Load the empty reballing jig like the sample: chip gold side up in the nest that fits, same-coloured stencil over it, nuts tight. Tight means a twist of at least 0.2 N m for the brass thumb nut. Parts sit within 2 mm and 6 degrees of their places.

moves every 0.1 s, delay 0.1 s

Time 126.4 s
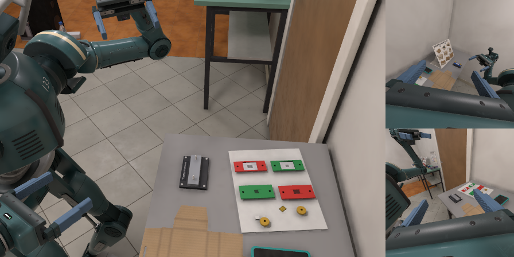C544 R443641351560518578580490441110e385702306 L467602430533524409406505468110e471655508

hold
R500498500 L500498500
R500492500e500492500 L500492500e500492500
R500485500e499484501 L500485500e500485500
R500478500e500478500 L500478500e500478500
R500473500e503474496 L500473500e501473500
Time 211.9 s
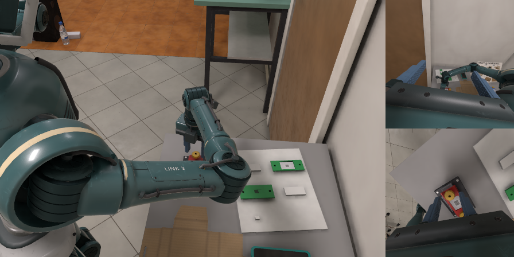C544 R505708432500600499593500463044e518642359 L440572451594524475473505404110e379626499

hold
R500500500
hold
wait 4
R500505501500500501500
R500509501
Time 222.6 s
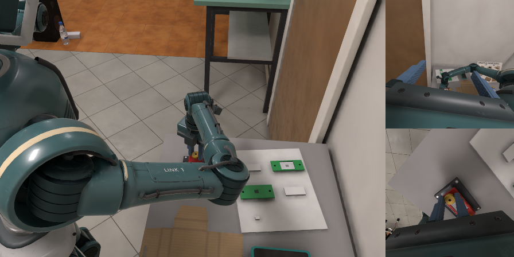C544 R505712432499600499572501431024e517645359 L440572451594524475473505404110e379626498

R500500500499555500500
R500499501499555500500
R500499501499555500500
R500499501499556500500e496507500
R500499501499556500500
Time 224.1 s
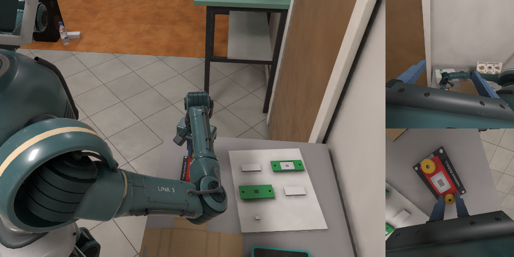C544 R505712432498600499417499556024e506662357 L440572451594524475473505404110e379626498

R502499502500555500500
R502499502500555499500
R503499502500556499500
R503499502500556499500e488510504
R503499502500555500500
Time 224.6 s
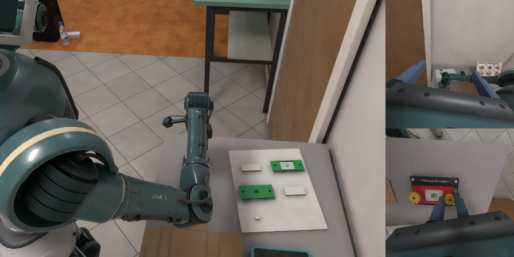C544 R505712432498600499512501599024e498669358 L440572451594524475473506404110e379626499

R503498502500555500500
R503498502499555500500
R503498502499556499500
R504498502500556499500e483508507
R504498502500552499500e484506506
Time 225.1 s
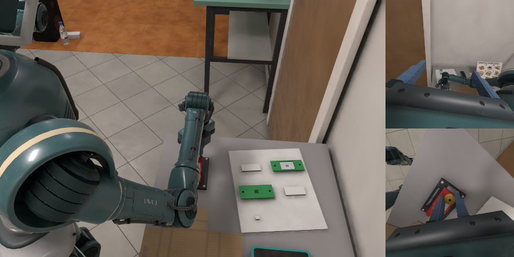C544 R504712432498600499585502552024e489674361 L440572451594524475473505404110e379626499

R504498502500533499500
hold
R503498502501503499500
hold
hold
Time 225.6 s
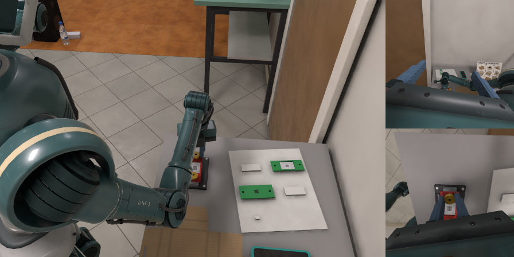C544 R504712432498600499599502515024e486675362 L440572451594524475473506404110e379626499

R503498501501499499515
R503498501501499499509
hold
R501500501
R500500501500496500500
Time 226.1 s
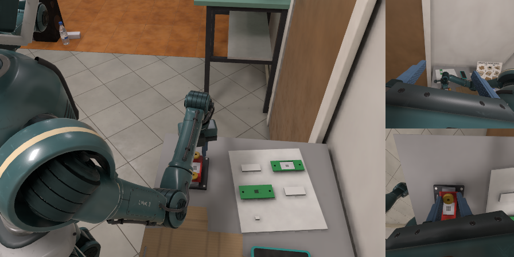C544 R505712432499600499599501515033e486675362 L441572451594524475473505404110e379626499

R500500501500478500500
R500500500500458500500
R500500500501447500500
R500500499501445500500e521489492
R499500500501445500500
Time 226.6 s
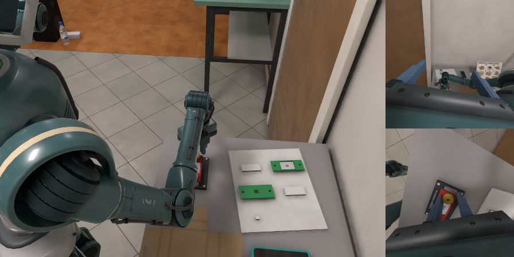C544 R505712432499600500573501569033e493672360 L440572451594524475473505404110e379626498

R499500500500445500500
R499501500500445500500
R500500500501445500500
R500500499501445500500
R500500500501445500500
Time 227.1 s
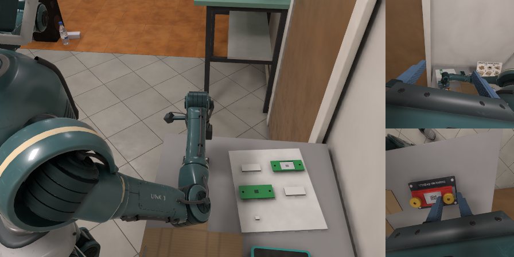C544 R505712432499600500482500598033e501666358 L440572451594524475473505404110e379626498

R500500500500446500500e516486499
R500500500500445500500
R500500500501445500500
R499500500501445500500
R500500500501445500500
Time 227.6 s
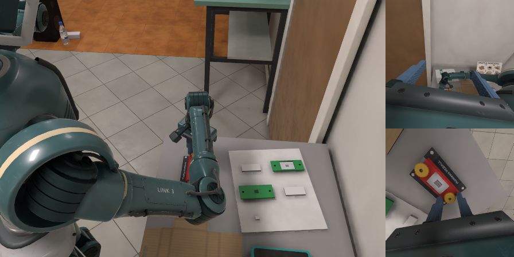C544 R505712432499600500408499540033e508660357 L440572451594524475473505404110e379626499

R500500500500445500500
R500500500500445500500
R500500500501445500500
R500500500501446500500
R499500499501445500500
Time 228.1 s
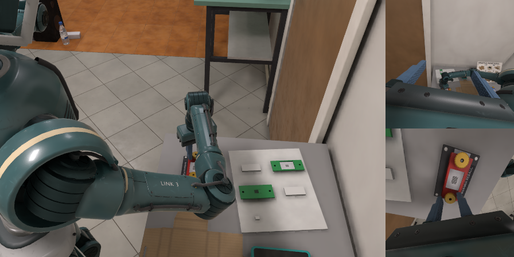C544 R505712432499600499417499445033e512654358 L440572451594524475473505404110e379626499

R499500500501445500500e508486501
R500500500501445500500
R501500500501445500500
R500500500501445500500
R500500499501445500500
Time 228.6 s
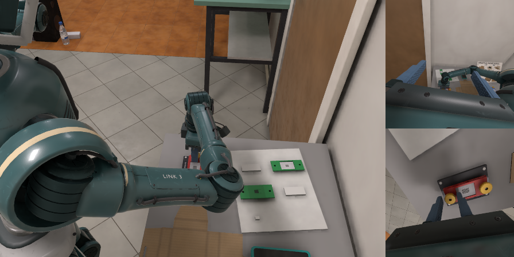C544 R505712432499600499500499400033e515648358 L440572451594524475473505404110e379626499

R500499500501445500500
R499500500501445500500
R500500500501445500500
R500500500501445500500
R500500500501449500500
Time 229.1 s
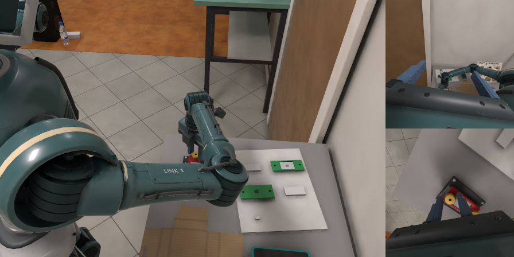C544 R505712432499600499584501445033e517644359 L440572451594524475473505404110e379626499

R500500500501467500500
R500500500500487500500
R500500500
R500500500500500500478
R500500500
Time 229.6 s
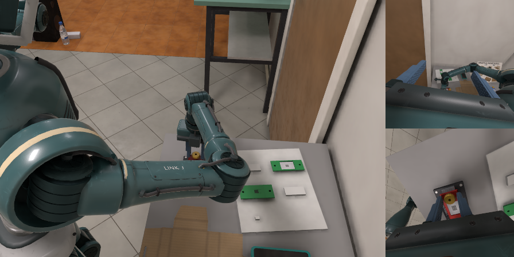C544 R505712432499600499598501482033e518643360 L440572451594524475473505404110e379626498

hold
hold
hold
hold
R500500500500522500500
R500500500499544500500e499503499
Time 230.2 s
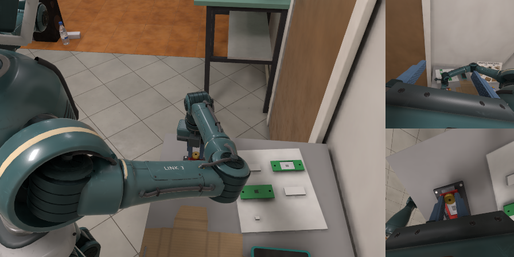C544 R505712432499600499598501480024e518643359 L440572451594524475473505404110e379626498

R500500500499555500500
R500500500499555500500
R500500501499555500500
R500500501499555500500
R500500501499555500500
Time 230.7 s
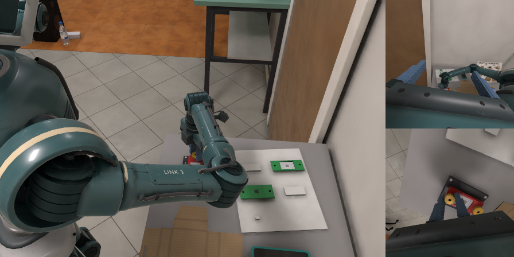C544 R505712432499600500529500404024e516647358 L440572451594524475473506404110e379626499

R500500501499555500500
R500500501499555500500
R500499501499555500500
R500499501499555500500e495507500
R500499501499555500500
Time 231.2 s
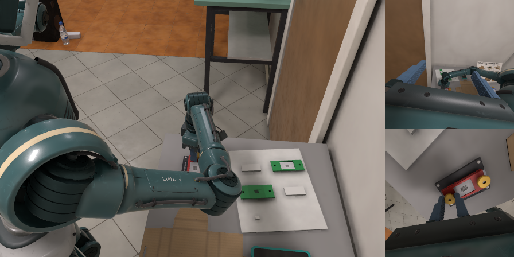C544 R505712432499600499444499417024e513652358 L440572451594524475473505404110e379626499

R500499502499555500500
R501499502500555500500
R501499502500555500500
R501499502500555500500
R501499502500555501500
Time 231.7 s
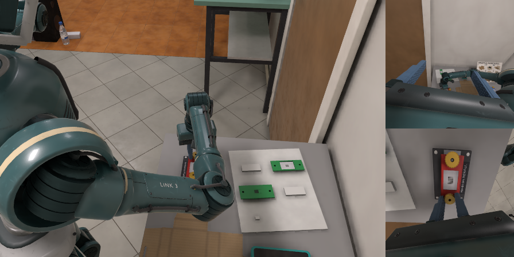C544 R505712432499600499400499501024e509658357 L440572451594524475473506404110e379626498

R501499502500555500500
R501499502500555500500e492510501
R502499502500555500500
R502499502500555500500
R502499502500555500500
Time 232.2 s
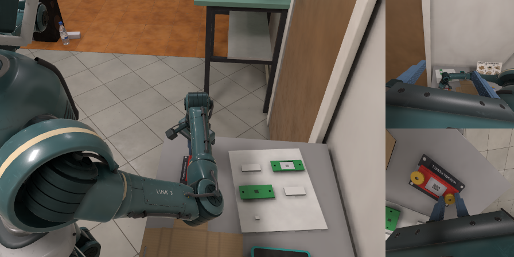C544 R505712432498600499446500584024e504664358 L440572451594524475473506404110e379626499

R502499502500555500500
R502499502500555499500
R503499502500555499500e486509504
R503499502500555499500
R503498502500556500500
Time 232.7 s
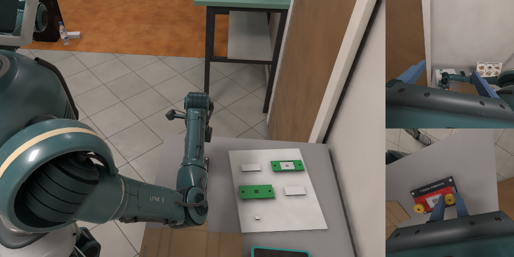C544 R505712432498600499540501592024e496671359 L440572451594524475473505404110e379626498

R503498502500556500500
R503498502499555500500e483508507
R503498502499552500500
R503498502500533499500
R503498502500513499500
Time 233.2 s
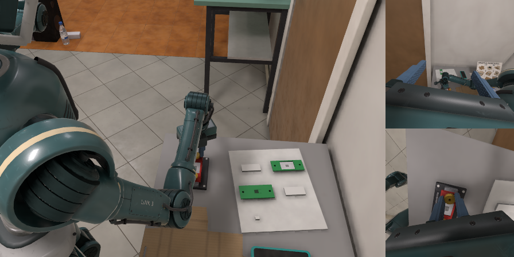C544 R504712432498600499598502521024e487675362 L440572451594524475473506404110e379626499

hold
R503498502501500499500
hold
hold
R503498502501500499515
R503498502501500499509
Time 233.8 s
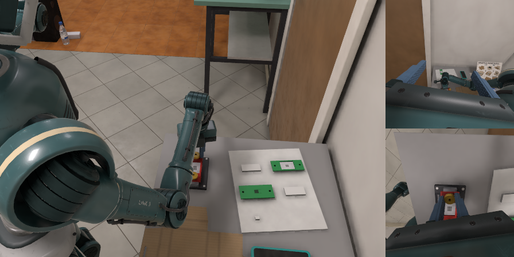C544 R505712432499600499599501516029e487675362 L440572451594524475473506404110e379626499

hold
R500500500500499500500
R500500500500496500500
R500500500500478500500
R500500500501458500500
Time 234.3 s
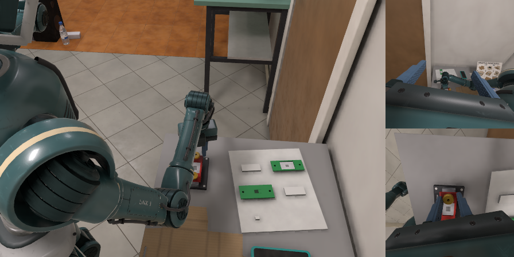C544 R505712432499600499596501528033e488674362 L440572451594524475473505404110e379626499

R500500500501447500500e521490493
R499501500500445500500
R500500500500445499500
R500500500501445500500
R500500499501445500500
